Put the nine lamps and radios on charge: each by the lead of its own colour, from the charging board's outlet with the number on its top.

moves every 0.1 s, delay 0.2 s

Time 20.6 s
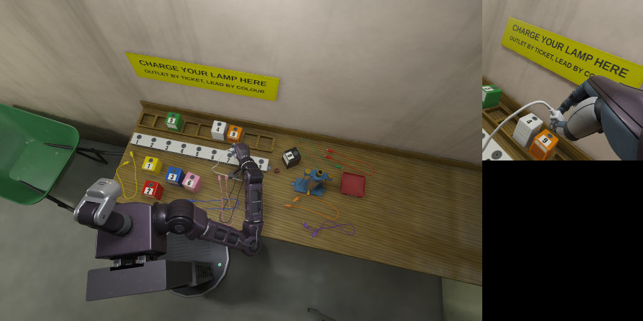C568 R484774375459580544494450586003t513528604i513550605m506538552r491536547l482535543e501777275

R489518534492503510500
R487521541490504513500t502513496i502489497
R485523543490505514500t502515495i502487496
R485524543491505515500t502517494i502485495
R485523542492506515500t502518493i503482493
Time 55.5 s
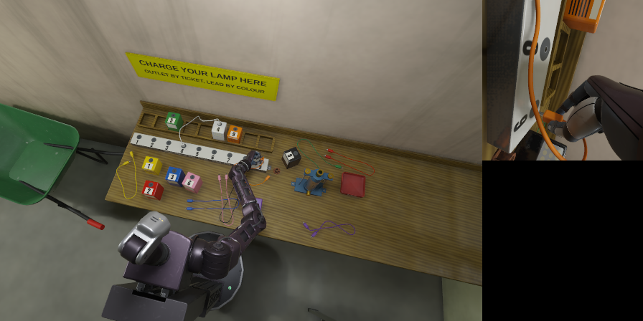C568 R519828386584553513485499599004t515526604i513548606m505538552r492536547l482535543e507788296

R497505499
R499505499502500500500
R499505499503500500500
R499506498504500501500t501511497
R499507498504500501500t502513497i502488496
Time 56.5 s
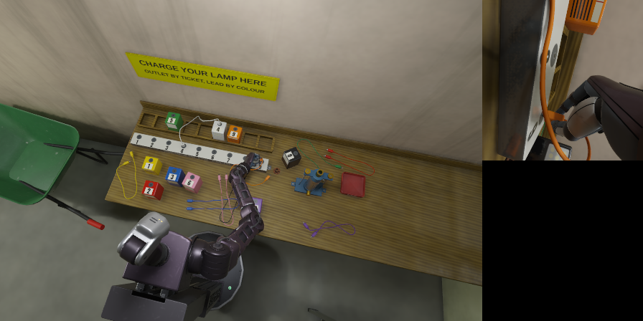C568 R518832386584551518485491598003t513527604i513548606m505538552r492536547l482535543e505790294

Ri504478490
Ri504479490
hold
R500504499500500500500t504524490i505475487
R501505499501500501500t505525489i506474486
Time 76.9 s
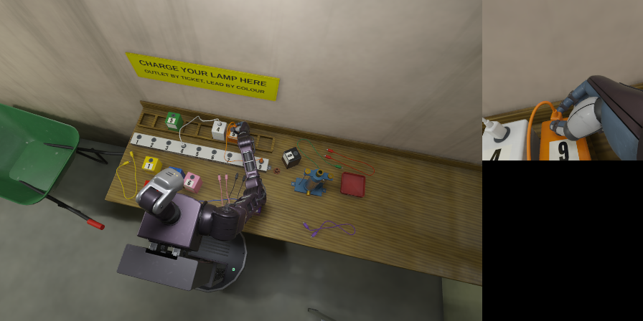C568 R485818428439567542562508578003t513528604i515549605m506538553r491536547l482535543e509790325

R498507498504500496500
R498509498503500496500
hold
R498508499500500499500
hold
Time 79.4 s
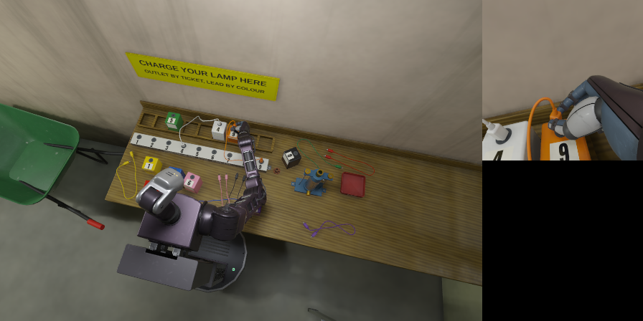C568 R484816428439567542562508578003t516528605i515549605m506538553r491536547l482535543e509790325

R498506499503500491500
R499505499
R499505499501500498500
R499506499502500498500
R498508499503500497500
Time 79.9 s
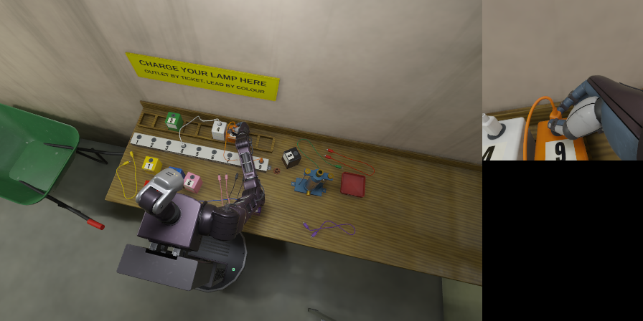C568 R485818428446571545563498578002t517528605i515549605m506538553r491536547l482535543e507791324

R497509498503500497500t499521492
R497509498
hold
hold
hold
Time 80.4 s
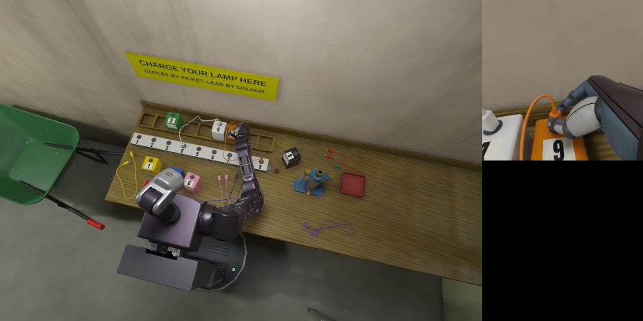C568 R485820428448571548563493578002t517529605i515549605m506538553r491536547l482535543e506793322

hold
R498506499501500499500t499524489i504475487
R497508498503500498500t499525489i504474487
R497510498504500497500t499525488
R497511498504500497500
R498512498503500497500t498525489
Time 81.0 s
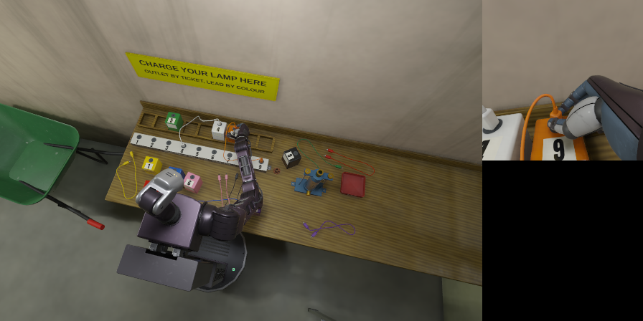C568 R485821428450569552562488577002t517529604i513549605m506537553r491536547l482535543e505794321

R498514499503500497500
R498514499
Rt498525489i505474487
hold
hold
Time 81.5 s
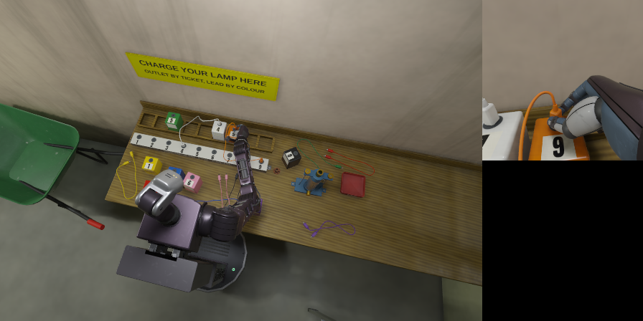C568 R484821427452567556562480576000t519531604i513550606m506538553r491536547l482535543e503795319

hold
R498505499499500499500t498512496i502485495
R498500498500500500500t499500500i500499500
R498500499t500497500i500502500
R498500499t500496500i500503499
Rt498490500i499508499m500500502r500500501l500500501
Rt496490500i499508499m500499504r500499504l500499503
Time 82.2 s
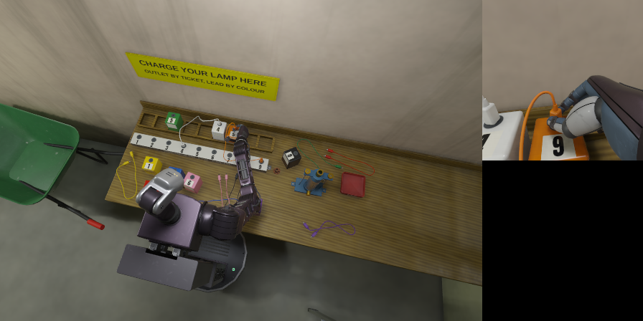C568 R484821427452567556562480576004t519529604i513553606m506538553r491536547l482535543e503796318

Rt495493500m500498506r500499503
Rt496497500i500501500m500499506r500498505l501498504
R503495497t497499500m500500505r500499504l500500503
R508487492500500499500r500499504
R518479485498499496500m500501502r500500502l500500501e530493489
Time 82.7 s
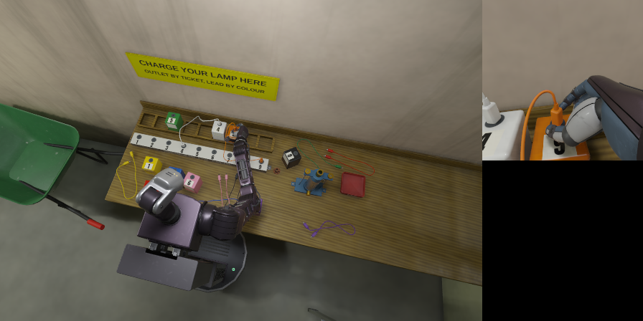C568 R484821427452567556562481576016t514520604i513561605m506536560r492534552l482533547e503796318

R530474479495497493500r500500502l500500501e544485487
R541473477494496490500r500500501e551478487
R546476478493495488500
R547479479492494487500
R546480479492494486500l501499501
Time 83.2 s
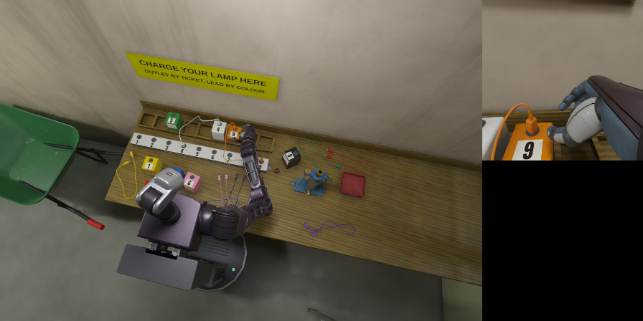C568 R499811419457575551557479579017t513519604i513560605m506537562r492534555l482534549e523788312

R547480479492494486500
R547480479493495485500
R547480479494495485500
R547480479494495485500
R547481479494495485500
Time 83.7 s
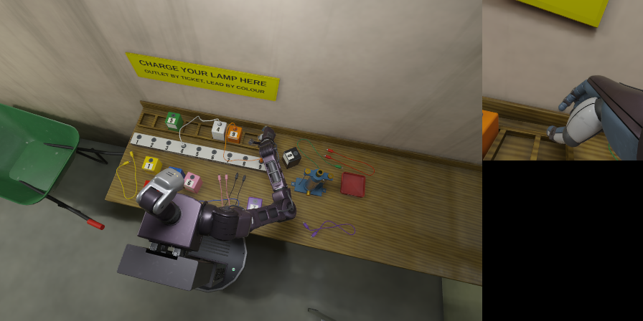C568 R523802409474589537544477587017t513519604i513560605m506537562r492534556l482533550e542772305

R546481479495495485500
R543483480496495486500
R536485483497496488500
R524490489498498491500
R510495495
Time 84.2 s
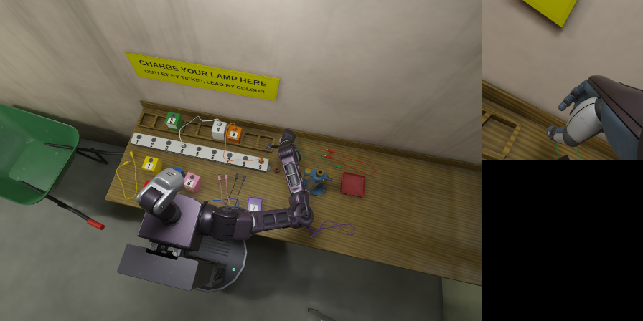C568 R547793399494596529530474592017t513519604i513560605m506537562r492534556l482533550e552757297

R501499499
hold
hold
B500498500
B500492500
B500483500
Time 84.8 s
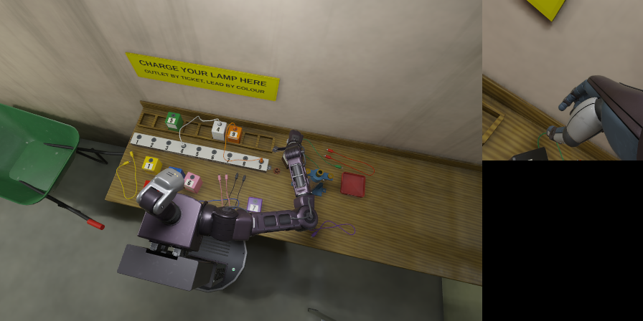C568 R552791397499596528527474593017t513519604i513560605m506537562r492534556l482533550e553756296

B500474500
B500465500
B500458500
B500452500
B500447499
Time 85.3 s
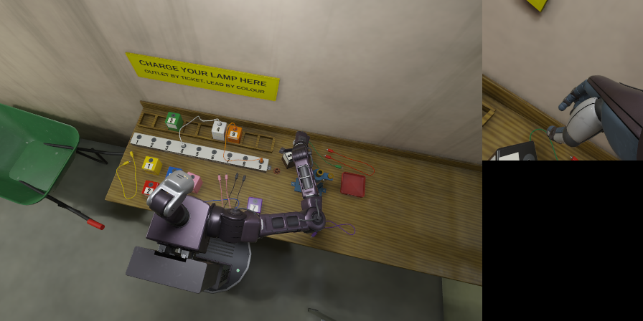C568 R566791394499596527527474593017t513519604i513560605m506537562r492534556l482533550e567756293

B500444499
B500443500
B501442500
B501443500
B500445499
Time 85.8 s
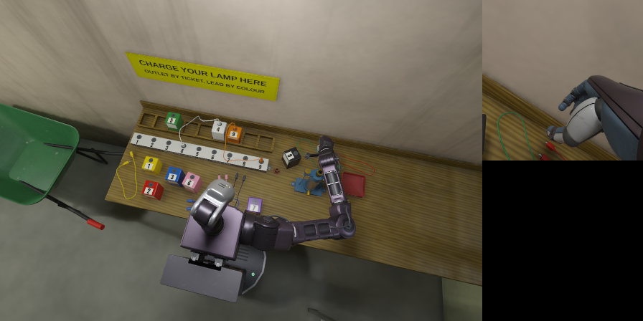C568 R594791388499596528528474592017t513519604i513560605m506537562r492534556l482533550e595756287

B500450500
B500456500
B500463500
B500470500
B500478500
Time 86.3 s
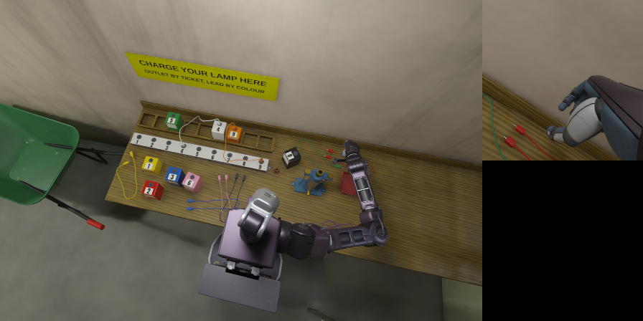C568 R618791383499596528528474592017t513519604i513560605m506537562r492534556l482533550e620756282

B500487500
R498499500
hold
hold
hold
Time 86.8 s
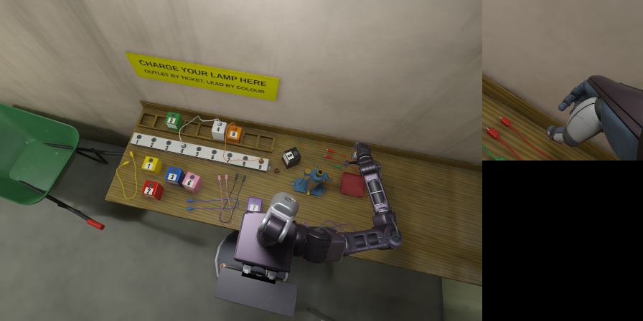C568 R625791382499596528528474592017t513519604i513560605m506537562r492534556l482533550e626756281

hold
hold
hold
hold
R498487500
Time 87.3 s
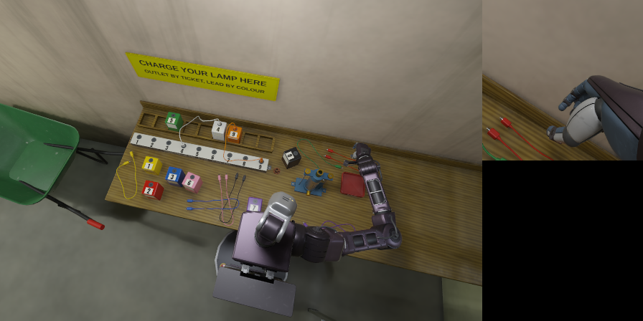C568 R625791381499596528528474592017t513519604i513560605m506537562r492534556l482533550e626756281

R499477500499500500500
R500477502493500502500
R500489504486500505500
R499508505483499506500
R498527504485499505500
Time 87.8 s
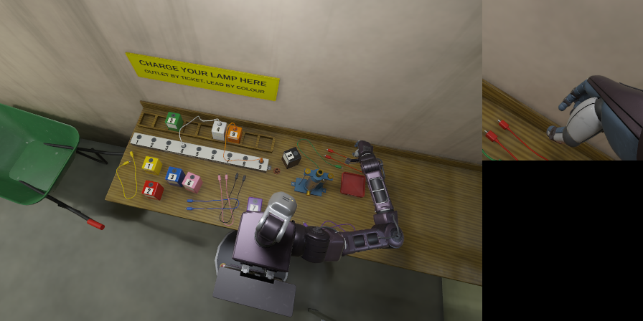C568 R626785382498598522528479594017t513519604i513560605m506537562r492534556l482533550e627753285

R499543502490500503500
R499552500494500501500
R499556499
R499557499
R499557500500500500500
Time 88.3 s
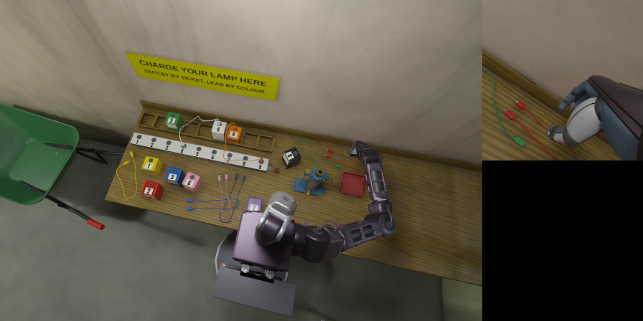C568 R625802383492600502528500596017t513519604i513560605m506537562r492534556l482533550e622760292

R499556500
R498550499
R498542499
R499531499
R499523500
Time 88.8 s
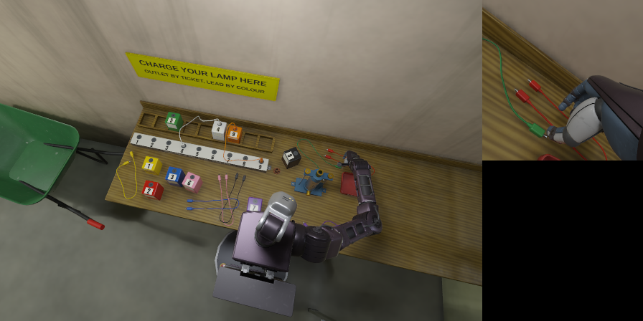C568 R625829382491600502528501596017t513519604i513560605m506537562r492534556l482533550e615771295

R499513500
hold
hold
hold
hold
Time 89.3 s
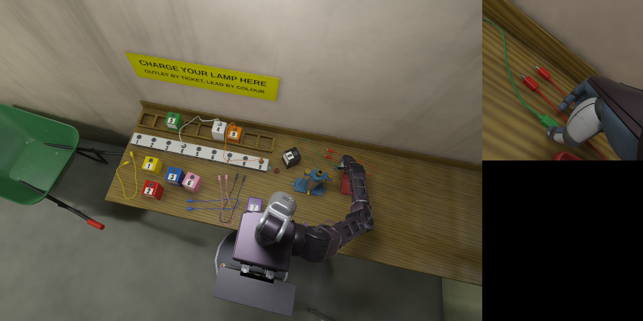C568 R625837383492600502528500596017t513519604i513560605m506537562r492534556l482533550e613773296

hold
R499498500
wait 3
R499504499
R499509499500501500500
R498514499
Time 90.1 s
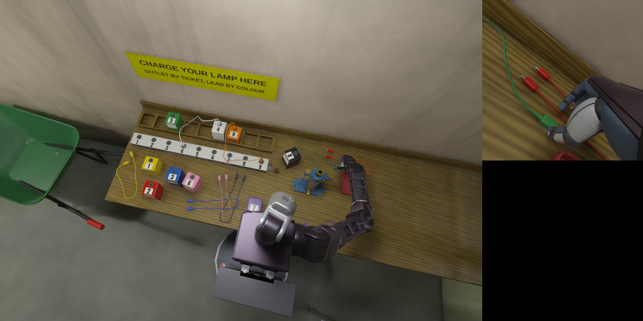C568 R626838383492600502528500596017t513519604i513560605m506537562r492534556l482533550e612773296

R498515499500501500500
R499512499
R499507500
hold
hold
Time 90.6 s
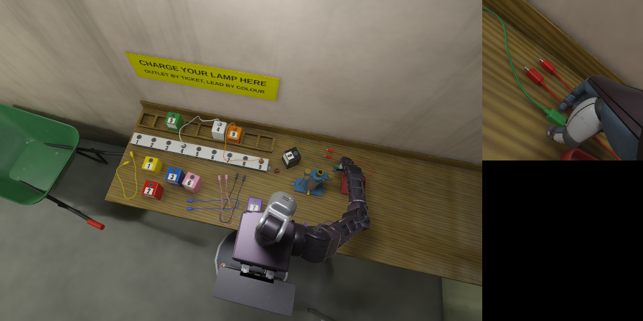C568 R625844383491600502529500596017t513519604i513560605m506537562r492534556l482533550e610776298

hold
Rt500504500i500495500
hold
Ri500495500
Rt499503500i500494500
Rt499503500i500494500
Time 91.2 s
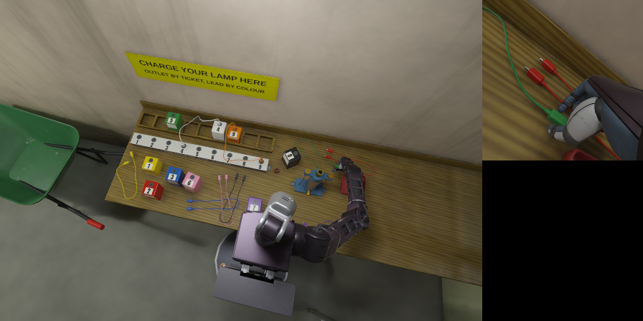C568 R625844383492600503529500596011t513523604i513556606m506537562r492534556l482533550e610776298

Ri500494500
Rt500503501i501493500
R499500499t500503501i501493500
Rt500504500i501495499
Rt501507497i502490496r500500499
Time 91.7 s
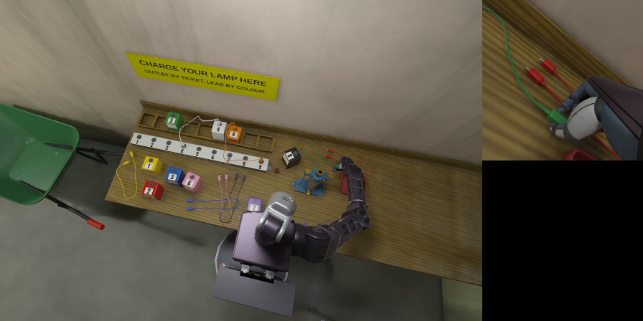C568 R625844383492600503529500596005t512526605i513550607m506537562r492534556l482533550e610776298

Rt502515495i503483493m500500497r500500498l500500498
Rt502521491i504478489r500500497
Ri503479491l501500498
Rt503522492m500500497r500500498l501500498
Rt503521492i503479490r500500498
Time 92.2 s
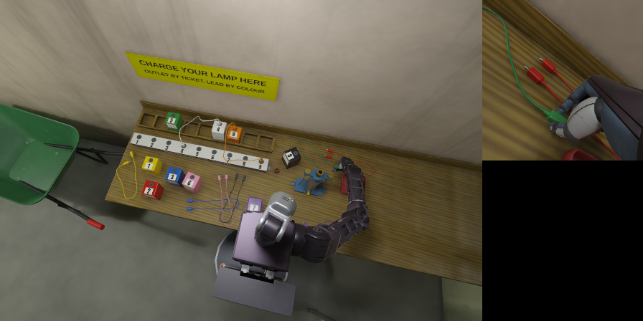C568 R625844383492600502529500596003t512527604i514547606m506537559r492534553l482533548e610776298

Rm500500497r500500498l500500498
hold
Rt504520492m500500498r500500498l500500498
hold
Rm500500498r500500498l500501498e493509499
Re488515498
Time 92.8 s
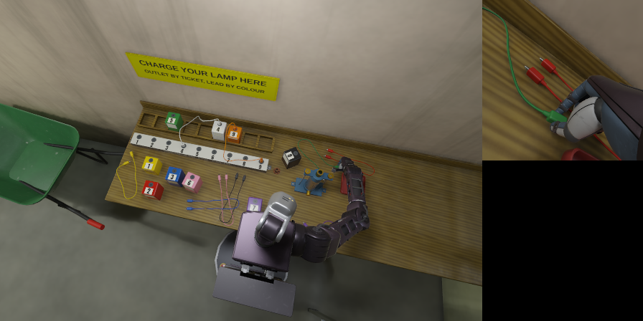C568 R625844383492600502529500596003t512527604i515547606m506537556r492533550l482533545e610776298

Re486516499
Rt505521492m500501498r500501499l500501499e486514500
Re485513501
R499498500e485512502
R501488500502499498500e493508496
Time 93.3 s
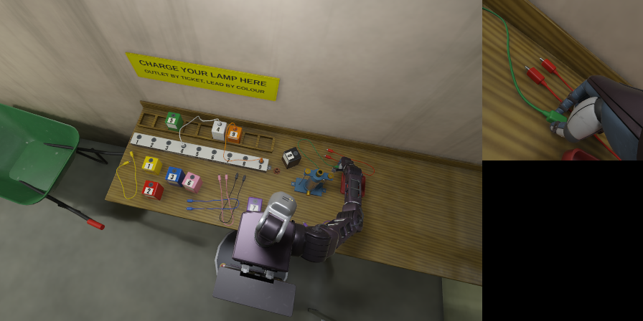C568 R625844383491600503529500596003t512527604i515547606m506538553r492534548l482534543e603783298

R505476500505497496500t505521492r499501499
R513461500507497495500
R520451500508498494500
R525448501509500493500
R527448503509500493500
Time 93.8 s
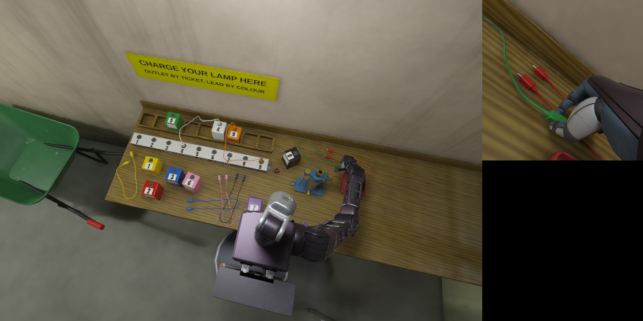C568 R629833383496600509526492596003t513527604i515547606m506538552r491535547l482535543e605783293

R528448503509501493500
R528448502508501493500
R527447500507501492500
R523448497506500492500
R506460488501497491500
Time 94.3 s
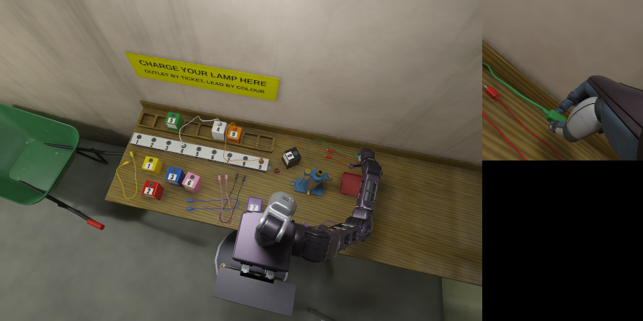C568 R644808385508597523525475594004t514527604i515547606m506538552r491535547l482535543e614775290

R486478478494494492500
R469500470490492494500
R463516467489492498500
R467524461493491504500
R476521455499491511500
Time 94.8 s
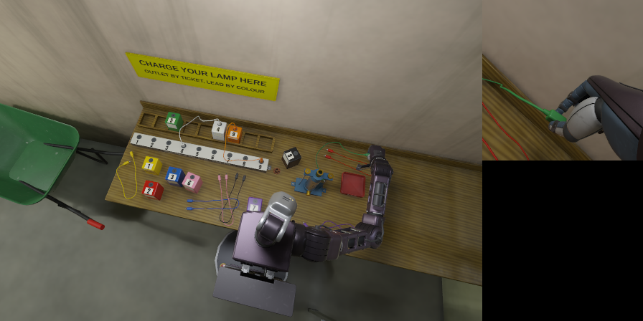C568 R639797374518596519513479597004t514527604i515547606m506538552r491535547l482535543e618772279

R488514455505491515500
R498508458509493517500e498492453
R505505462511494517500e493498461
R508504463511495517500e487507468
R511508459510496516500
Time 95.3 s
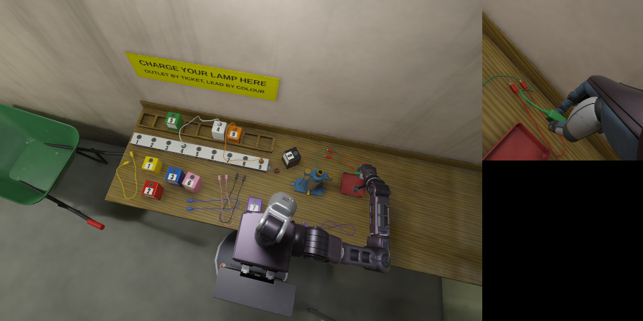C568 R634803356496597525505475597004t514527604i515547606m506538552r491535547l482535543e619769256

R511514454508497515500
R510523453502501509500
R509531457495506503500
R506535465489509497500
R505533473486510494500
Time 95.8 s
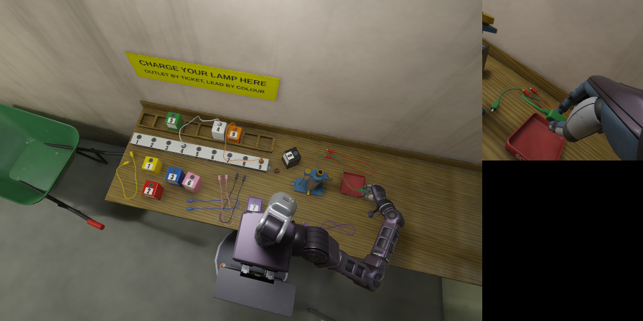C568 R639810335475590536509466593004t514527604i515547606m506538552r491535547l482535543e610775243

R506527477484511493500
R509519477484511493500
R516500477486510494500
R523478478490509496500
R526459482496507498500
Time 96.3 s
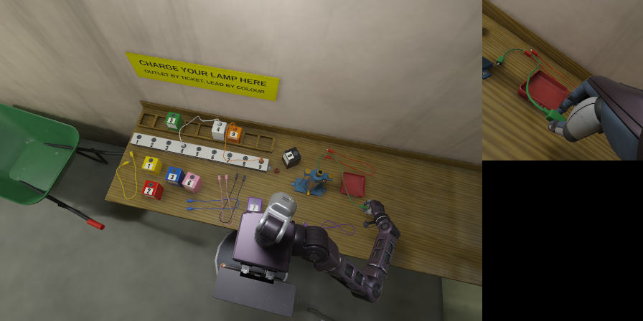C568 R644824320489598516524487596004t515527604i515547606m506538552r491535547l482535543e610769236

R526454486500505500500
R526471489501501500500
R526495492501498499500
R518525497500496497500
R508546501499495497500
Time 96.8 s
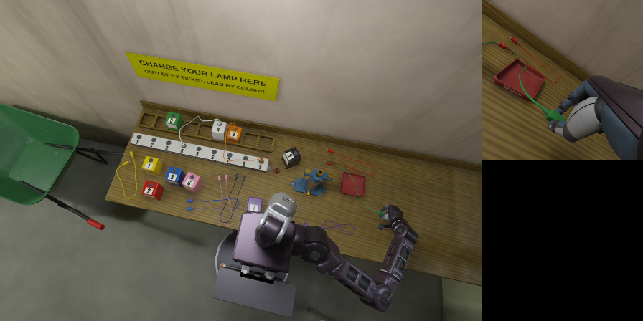C568 R658808312493599513531490594004t515526604i515547606m506538552r491535547l482535543e614762234

R500558503498495497500
R498559504497496498500
R498552504496498499500
R498544503494501501500
R499531502494503503500
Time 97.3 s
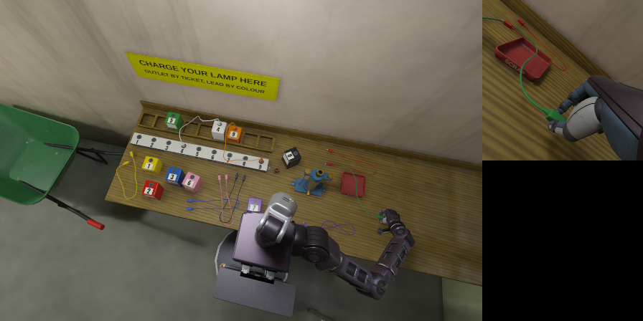C568 R662832312495599510524492597004t515526604i515547606m506538552r491535547l482535543e612773244

R499518502495504503500
R500507501497503502500
hold
hold
hold
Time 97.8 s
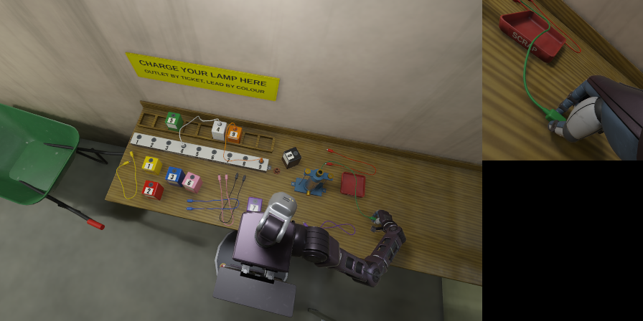C568 R662844313492600503528500596004t515526604i515547606m506538552r491535547l482535543e612776251

Ri502480491r500501499
hold
R498500501
hold
hold
R499499501
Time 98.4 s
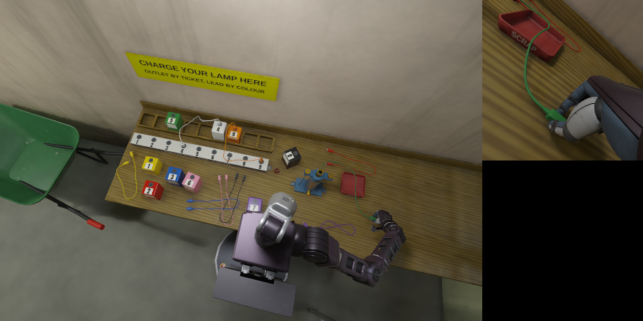C568 R661844313492600503528500596003t515527604i514548606m506538552r491536547l482535543e612776251

hold
hold
Rt501512496i501488495
Rt500501500i500499500
Rt500498500i500502500
Rt500496500i500504500
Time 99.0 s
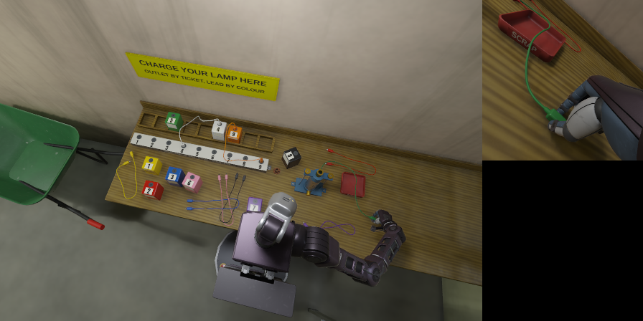C568 R661844313492600503528500596004t515526604i513548606m506538552r491536547l482535543e612776251

Rt500491500i500511499m500500502r500500501l500500501
Rt499490500i500512499m500499504r500499503l500499503
Rt498496500i499508499m500497505r500499506
Rt498500500m500499506r500500504l501499505
R498499500499500496500i499499500m500500505r500500502l500500503
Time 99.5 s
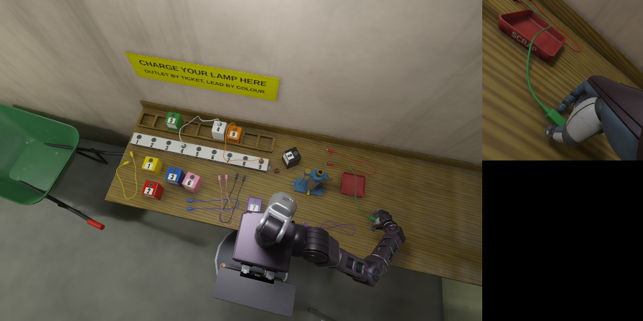C568 R661844313492600503528500596019t514517605i513560605m506537556r491535550l482534545e612776251

R497500501496500489500m500501504r500500502
R495500501494500483500m500500503l500500501
R495499502494500481500l500500501
R495499502494500480500r500500502
R495500502494500480500
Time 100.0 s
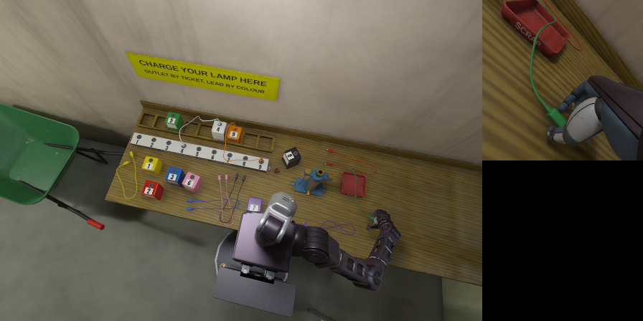C568 R661844313511599496528500596017t513519605i512560605m506536562r491535553l482534548e611774245

R495500502494500479500l501500501
R495500502493500479500r500499501
R496500502493500479500
R496501501493500479500l500499501
R497501501493500479500
